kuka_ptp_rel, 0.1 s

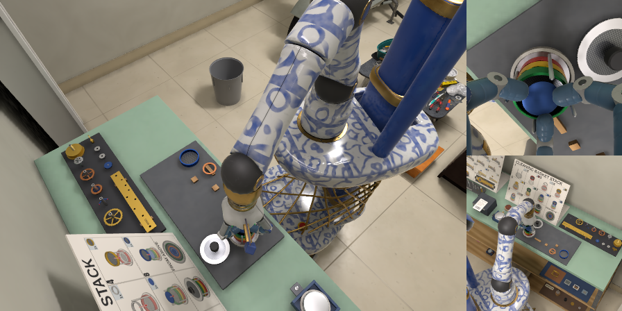R joints -39 23 -2 104 1 53 75, 411 275 56, 0 0 -100, 80 -60 0, 29, tips 0 -25 133, 16 9 130, -21 13 133. Torso joints 470. Camera 484 521 737, -13 -55 -83, -96 27 -3

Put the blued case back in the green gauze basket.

GRIP(14.2)
SET_thumb({thumb_x 0.0, thumb_y -1.4, thumb_z 0.7})
SET_middle({middle_x -0.8, middle_y 1.3, middle_z 1.0})
